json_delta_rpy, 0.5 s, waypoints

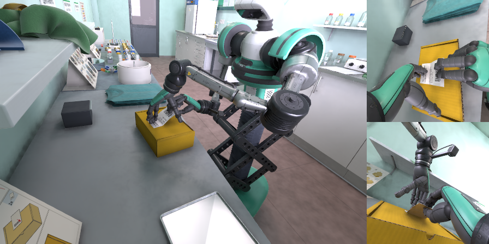R 479 73 894, 90 14 -40, 42 -8 90, 0, tips 15 43 123, 23 53 124, 6 57 123, -10 43 56, -22 42 51. L 510 120 886, -18 18 -97, -71 66 25, 96, tips 15 12 123, 21 -106 124, 4 -106 126, -13 -107 122, -28 -104 102. Base. Camera 672 732 1244, -31 -81 -50, -95 32 7

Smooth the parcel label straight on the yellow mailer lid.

{"right": {"position": {"x": -0.2, "y": 0.1, "z": 0.1}, "thumb": {"thumb_x": -1.0, "thumb_y": 6.0, "thumb_z": -2.0}, "index": {"index_x": -1.2, "index_y": -4.2, "index_z": -1.6}, "middle": {"middle_x": -0.2, "middle_y": -1.5, "middle_z": -0.6}, "ring": {"ring_x": -0.1, "ring_y": 0.3, "ring_z": -0.2}, "little": {"little_x": 0.6, "little_y": -0.8, "little_z": 0.4}}, "left": {"position": {"x": 0.0, "y": 0.1, "z": -11.0}, "rotation": {"roll": 0.0, "pitch": 0.2, "yaw": 0.0}, "thumb": {"thumb_x": 0.2, "thumb_y": -0.2, "thumb_z": 0.1}, "index": {"index_x": 0.0, "index_y": -0.9, "index_z": -0.2}, "middle": {"middle_x": 0.0, "middle_y": 0.1, "middle_z": 0.0}, "ring": {"ring_x": 0.1, "ring_y": 0.6, "ring_z": -0.1}, "little": {"little_x": -0.2, "little_y": 0.0, "little_z": 0.0}}}
